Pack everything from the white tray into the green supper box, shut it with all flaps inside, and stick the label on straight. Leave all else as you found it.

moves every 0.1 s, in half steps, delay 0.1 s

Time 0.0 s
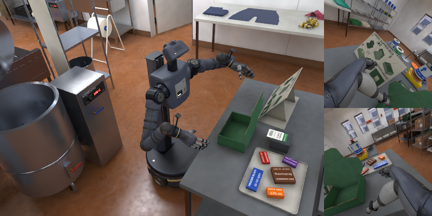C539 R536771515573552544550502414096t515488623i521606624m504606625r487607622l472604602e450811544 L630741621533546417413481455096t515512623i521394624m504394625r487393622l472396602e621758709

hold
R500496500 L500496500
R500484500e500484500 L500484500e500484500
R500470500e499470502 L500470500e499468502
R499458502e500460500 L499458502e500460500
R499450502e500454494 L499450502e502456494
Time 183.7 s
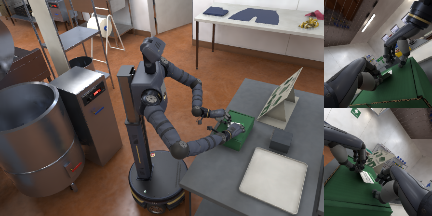C539 R596790540540582540566443550024t516530623i521569625m504570625r488570622l472572609e503736463 L588789560569570482432571518000t515459624i520448625m504448625r488452622l473450609e546772654

Rt498488502 L506496500501500503500
Rt498487502 L513486498502500507500
Rt498486502 L518478496503500510500
Rt498486502 L518478496502500511500
Rt498485502 L518482498502500511500
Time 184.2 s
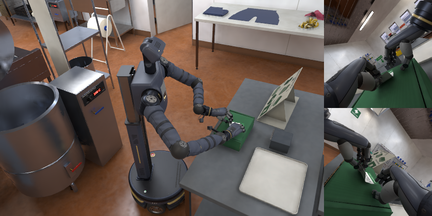C539 R596790540541582540566443550026t516529623i521569625m504570625r488570622l472572609e503736463 L591786559565574483428567519000t515459624i520448625m504448625r488453621l473450609e547770654

Rt498484503 L518484498503500510500
Rt498483503 L516484497503500510500
L516484497501500509500
Rt498483502 L514488496502500507500
Rt498482501 L511492498501500504500
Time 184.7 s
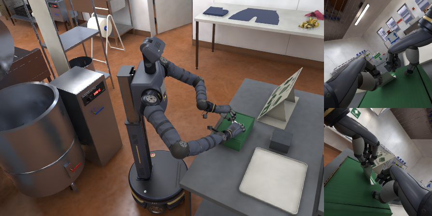C539 R596789540541582540566443550027t515527624i521569625m504570625r488570622l472572609e503736463 L594781558558580485422560520000t515459624i520448625m504448625r488453621l473450609e550766652

L507492498
Rt497481501 L504492499
L504490499500500500500
Rt497481501 L504490499
Rt497480501 L503488499499500502500e509488499
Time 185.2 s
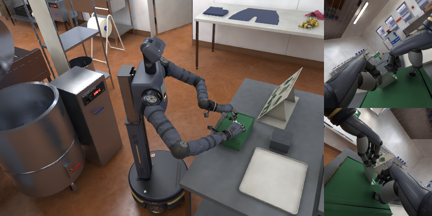C539 R597789540541582541566443550028t515527624i521569625m504570625r488570622l472572609e503736463 L596779558557581485422559521000t515459624i520448625m504448625r488453621l473450609e551765651

L503494499501500503500
Rt498480501 L504496499
Rt498480501
Rt498479501
L503502499
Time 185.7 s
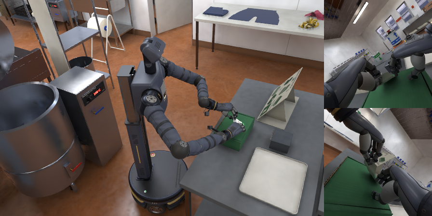C539 R597789540541582541565443550029t515526624i521569625m504570625r488570622l472572609e503736463 L596777558556582485421558521000t515459624i520448625m504448625r488453621l473450609e552763651

Lm500506497r500501499
hold
hold
L503502497
hold
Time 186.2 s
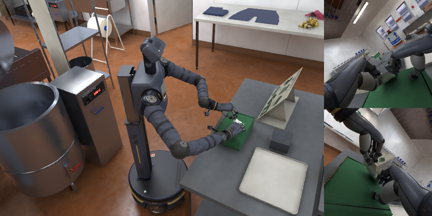C539 R597789540541582541565443549029t515526624i521569625m504570625r488570622l472572609e503736463 L596777558556582485421558521000t515459624i520448625m504448625r488454620l473450609e552763651

Rt498479501
hold
hold
R497506497t498467499i500510500m500509500r500510500l500510500 L503488499499500497500
R496490494t498465499m500510500 L503476499499500496500
R496478492499504502500t498466498 L503468499498500493500
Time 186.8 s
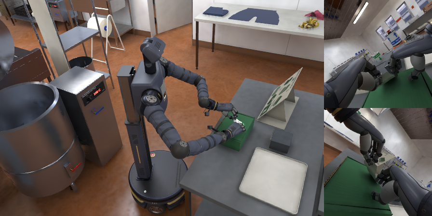C539 R597789540541582540566443550034t515522624i521571625m504571625r488571622l472574610e503736463 L596776558556581485422558521000t515459624i520448625m504448625r488454620l473450609e552763651

R496474492499508504500t498475497 L500468500496502492500t501488496i500509496
R503478497496514505500t499487497 L500482506496508488500
R509482503494520504500t501507500 L499496510494514485500
R510490508494524506500t502521502 L497504514493516483500
R513490506494524506500t501522502 L497506514491516482500e490502547
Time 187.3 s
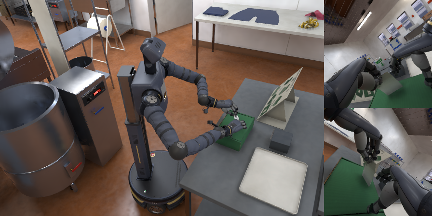C539 R597783539542584534572447544073t514491623i521579625m504580625r488580622l472582609e500737462 L597770558563575479429566523000t515459624i520448625m504448625r488454620l473450609e553762655

R513488505494524504500t501515501 L495508513491518482500
R512488502492524504500t500507500 L496508511491518482500
R511490504492524506500t500503500 L495508513491516482500
R513490506494522506500 L497508514493516483500
R513492506494522504500 L500506513493516485500
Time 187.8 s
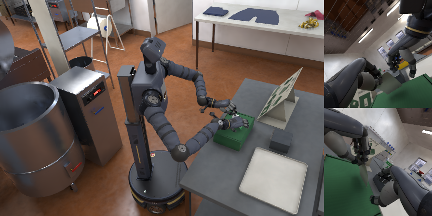C539 R601780539543589518584454529051t515513624i521579625m504580625r488580622l472582609e503745466 L596771562570561463446579527000t515459624i520448625m504448625r488454620l473450609e549764668

R511492504494520504500 L499508510492516487500
R508494503496514505500 L497506508495512490500
R504494501497510501500 L498504506496506492500
R502498501
L500500500500502500500
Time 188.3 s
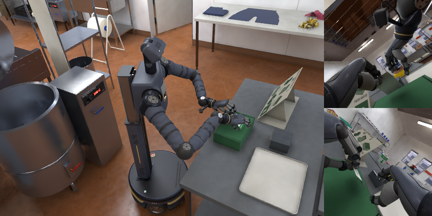C539 R603778540541591508589458516051t515514625i521579625m504580625r488580622l472582609e509746470 L595772564571550451458586528000t515459624i520448625m504448625r488454620l473450609e545765675

R500500500
hold
hold
hold
L499498502
L497498501
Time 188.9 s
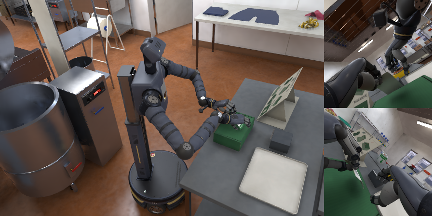C539 R603778540542591508589458516051t515514625i521579625m504580625r488580622l472582609e509747470 L595772564571550450459586528000t515459624i520448625m504448625r488454620l473450609e545765675

hold
L499500502
hold
L500500500
L500508500
L503520499501498498500e499504496
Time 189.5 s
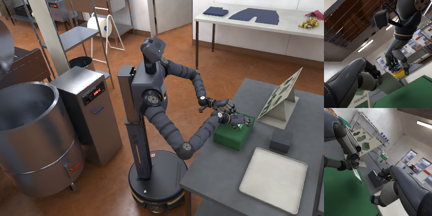C539 R603778540542591508589458516051t515514625i521579625m504580625r488580622l472582609e509747470 L595772564571550450459587528000t515459624i520448625m504448625r488454620l473450609e545765676

L500528500
L494528504
R504502506 L489530509t500488496m501506497
R511506517 L486528510
R516510522 L486528510
